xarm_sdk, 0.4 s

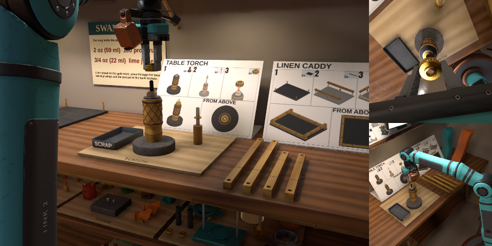R 732 -22 275, 0 0 -100, -58 -82 0, 41. Camera -226 -294 364, 95 18 -26, 18 -98 -2
arm.set_servo_cartesian([732.1, -21.8, 274.6, -179.9, 0.0, -35.2])
arm.set_gripper_position(315)

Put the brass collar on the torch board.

arm.set_servo_cartesian([696.4, -67.2, 235.0, -179.8, 0.1, -34.6])
arm.set_gripper_position(237)
